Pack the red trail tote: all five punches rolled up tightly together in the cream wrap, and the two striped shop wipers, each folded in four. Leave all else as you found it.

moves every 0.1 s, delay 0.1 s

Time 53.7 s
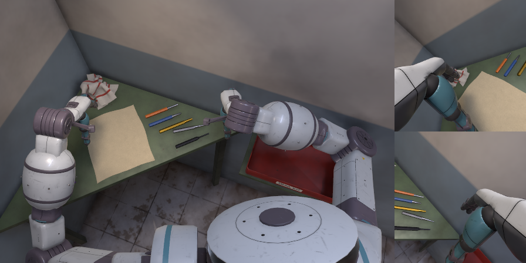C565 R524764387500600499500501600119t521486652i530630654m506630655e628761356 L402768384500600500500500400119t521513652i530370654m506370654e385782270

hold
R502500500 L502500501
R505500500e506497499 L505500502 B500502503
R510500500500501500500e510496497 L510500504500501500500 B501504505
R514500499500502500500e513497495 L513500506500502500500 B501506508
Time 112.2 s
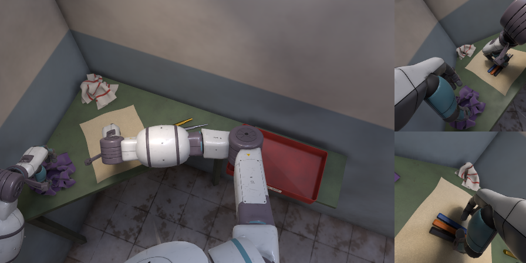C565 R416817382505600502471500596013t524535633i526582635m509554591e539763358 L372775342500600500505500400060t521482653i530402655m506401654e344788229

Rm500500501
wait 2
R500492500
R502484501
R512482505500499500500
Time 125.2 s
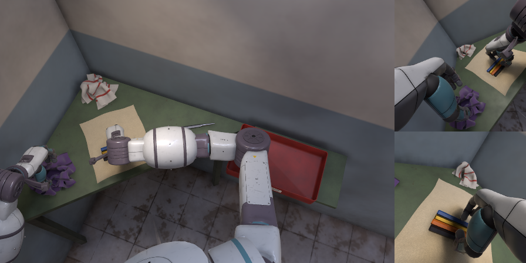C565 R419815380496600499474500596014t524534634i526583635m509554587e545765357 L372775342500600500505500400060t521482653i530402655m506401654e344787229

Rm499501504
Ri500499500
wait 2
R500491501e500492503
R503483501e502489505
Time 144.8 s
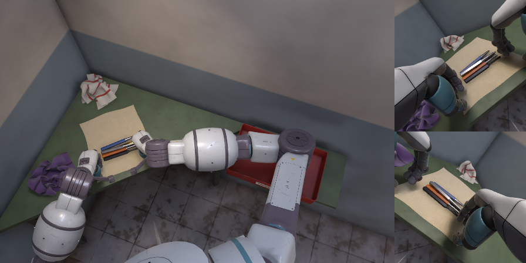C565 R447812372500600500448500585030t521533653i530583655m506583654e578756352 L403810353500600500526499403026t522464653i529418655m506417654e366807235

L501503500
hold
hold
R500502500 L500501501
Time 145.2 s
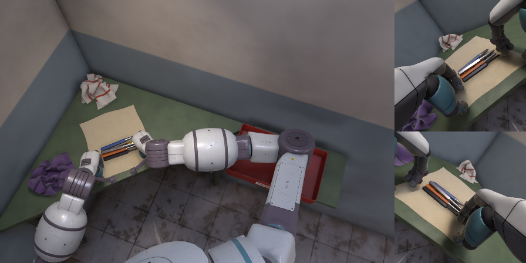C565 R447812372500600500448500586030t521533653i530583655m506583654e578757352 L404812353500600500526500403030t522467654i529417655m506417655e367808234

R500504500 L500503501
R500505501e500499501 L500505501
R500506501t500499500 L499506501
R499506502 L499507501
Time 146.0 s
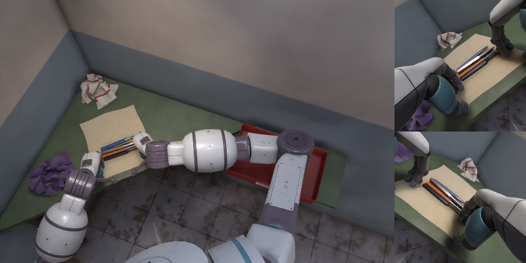C565 R447816373500600500448500586031t521532653i530583655m506583654e578758352 L403816354500600500526500403030t522467654i529417655m506417655e367809233

R500502500t500500501 Lt500501500i500499500
hold
Ri501501500
Li501499500
R500502500502500501500 L500501500503500501500m500499500
R501502500504500502500t500502500i500498500m500499500 L500501499505500501500t500499500i500502500m500502500
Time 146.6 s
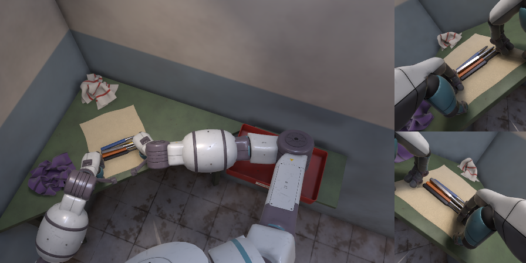C565 R447816373500600500448500586030t521533654i530584655m506583654e578758351 L403816354500600500526500403030t522467653i530417655m506417655e367809232

R500502500t501504499 L500502500t500495499i500503499m500501499
R499503502502500501500t501510498i499494499m500498500 L499503502t501491498i500506498m500503499
Rt501517495i499490497m500495498 L499503504t501483495i500510497m500505498
R499503504t501517496i500490497m500495498 L498502504t501484496i499510498m500505499
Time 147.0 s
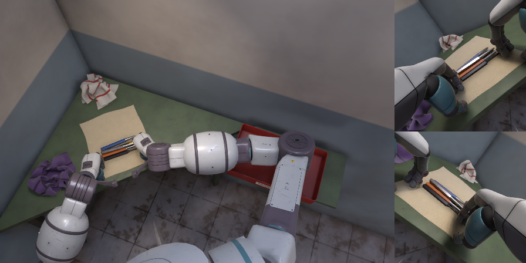C565 R447816373498600503449496586025t522536653i530581655m506582654e579758351 L403816354499600504526504404024t522463653i530420654m506418654e367809230

R498501503t502517495i500489497m500493498 L499501503t501484495i499510497m500506498
R498499502t502514495i500491497m500494498 L499499502t501486495i500510497m500506498
R499499501t501511496i500492497m500495499 L500500502t501489496i500509497m500505499
R499500502t501512495i500491497m500496499 L499500502
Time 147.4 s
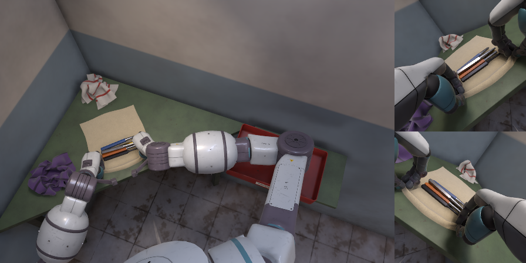C565 R446816374498600504449496586000t523553649i530571652m506574652e578759351 L403817356499600504526504404000t522448648i529429652m506426652e367809231

Ri499490497 Lt502489496i500510497m500503500
Rt501511496i499490497m500496499 L500500501m500503499
Lt501490497m500503500
Rt501509498i500492498m500497500 Lt501493498i499508498
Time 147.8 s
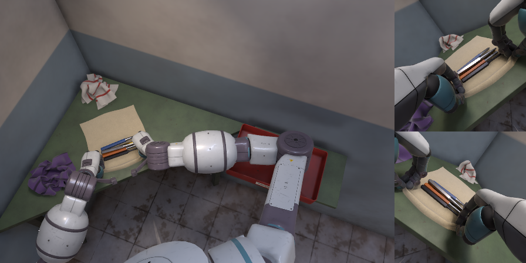C565 R446816375498600504449496586000t523553649i529571652m506573652e578759351 L403817356499600504526504404000t523447649i530429652m506429651e368809231

Rt501507498i500493498 Lt501495499i499507498m500500501
Rt500506498 Lt501497500i499506499
Rt500503499i500495499m500498500 Lt500500501i500504499m500499501
Rt500504499i500494499m500497500 Lt501498500i500505499m500500501
Rt501512496i500490497m500495499 Lt502490497i500510497m500503500
Rt501514495i500489496m500494498 Lt502486495i499512496m500505499
Rt501515495i500488496 Lt502485494m500504498
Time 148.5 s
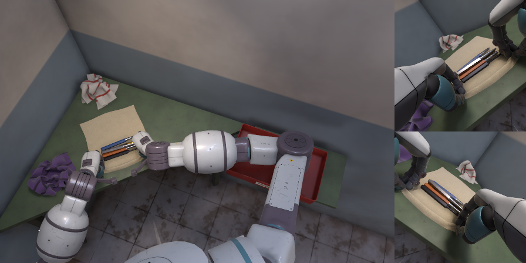C565 R446816375498600504449496586000t523552651i530570654m506572654e578759351 L403817356499600504526504404000t522448651i530431653m506432653e368809232

Rm501494497 Lt502485494i499513495m500503499
Rt501515494
Rt501516494i499487495m501493498 Lt503484494
Lm501503499
hold
R500499501i499486495m500493497 L499498501i500514495
R500496502 L499496501
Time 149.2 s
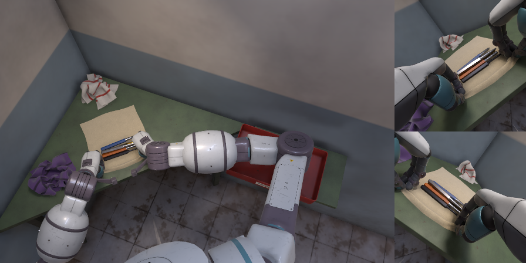C565 R446816375498600504449496586000t523552651i530570654m506571654e578759351 L403817356499600504526504404000t521447651i529431654m506433653e368809232

R499493503 L499493502
R498491503 L499491503t502483493m500504498e496495507
R498489503t501517493 L498489503
R499489503 L498489503
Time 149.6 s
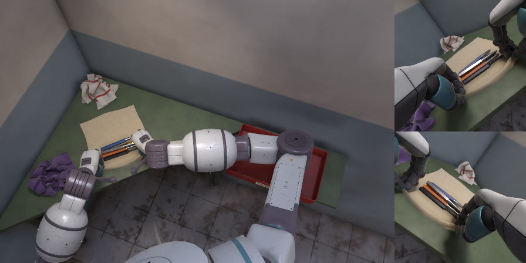C565 R445814375498600504449496586000t523552651i530570654m506570654e578758352 L403814357499600504526504404000t522447651i530432654m506434653e367808233

R499492502e500493503 L499492502
R499495502 L499494502
R500497501
hold
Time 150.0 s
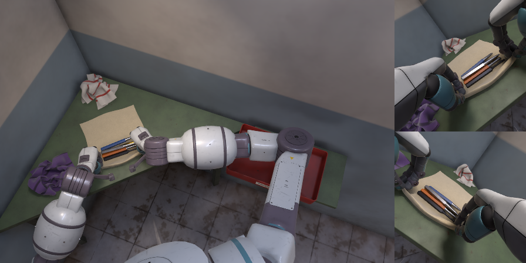C565 R445810377498600504449496586000t523552651i530570654m506570654e577755353 L402810358499600504526504404000t521447651i530432654m506434653e366807235

hold
hold
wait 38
R499499503499500500500 L499498503499500500500
R497498506497500499500 L497497506497500500500
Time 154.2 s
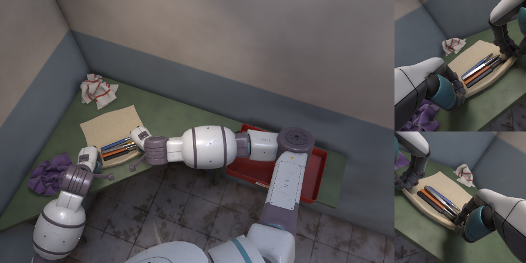C565 R445810377498600504449496586000t523552651i530570654m506570654e577755353 L402810358499600504526504404000t521447651i530432654m506434653e366807236

R496496511495500498500 L495496509495500499500
R496496513494500497500 L494496511494500498500
R496495514494500497500 L493495513494500498500
R495494514494500497500 L494495513494500497500
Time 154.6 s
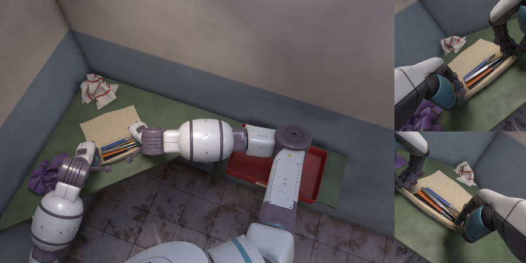C565 R444808381501600497448504586000t523552651i530570654m506570654e575754354 L400808362501600497526497403000t521447651i530432654m506434653e366805242

R495495514494500497500 L494496513494500497500
R495498514494500497500 L493497513493500498500
R495500514493500497500 L493499514493499498500
R494500515493500497500e486493507 L493499515494499497500
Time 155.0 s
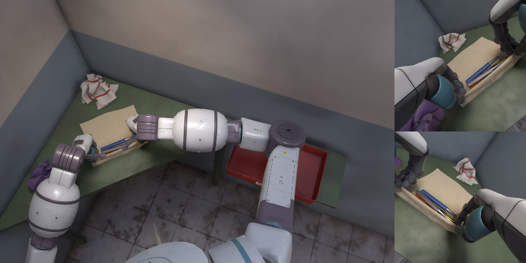C565 R441807386506599486449515585000t523552651i531570654m506570654e568751358 L397807367506599486526485405000t521447651i530432654m506434653e367801253

R495500515494500497500 L493500514494500497500
R495499514494500497500 L493499514494500498500
R495499514494500497500 L493499514493500498500
R496500514494500498500 L494499513494500497500
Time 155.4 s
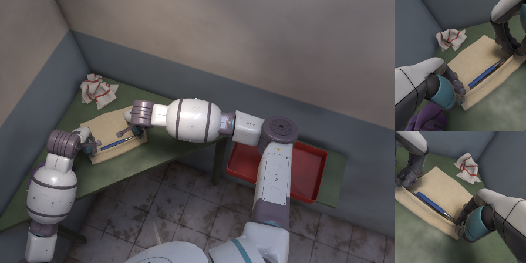C565 R439807391510597478449524583000t523552651i531570654m506570654e563749360 L395807372509597478525477406000t521447651i530432654m506434652e368798259

R496500511495500498500 L494499511495500498500
R497500508497500499500 L496500508496500499500
R498498505
R500499502500500500500
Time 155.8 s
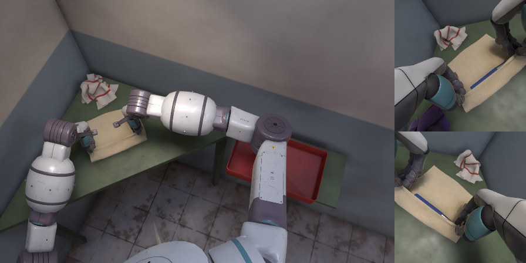C565 R438807395512595472450530581000t523552651i531570654m506570654e558749361 L393807376512595471524469408000t521447651i530432654m506434652e369794266

hold
hold
hold
hold
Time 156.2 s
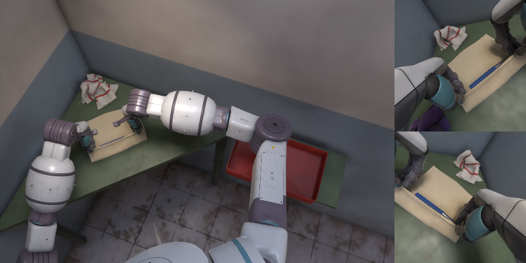C565 R438806395512595472450530581000t524552651i531570654m506570654e558749361 L393807376512595472524469408000t521447651i530432654m506434652e369794266

hold
hold
hold
hold
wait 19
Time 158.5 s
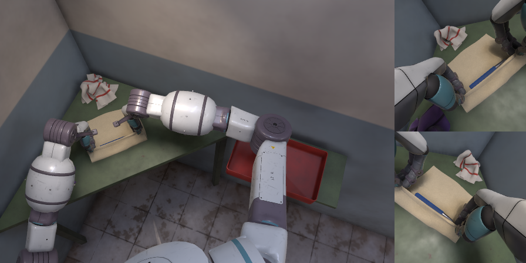C565 R438806395512595472450530581000t524552651i531570654m506570654e558749361 L393807376512595472524469408000t521447651i530432654m506434652e369794266

hold
hold
hold
hold
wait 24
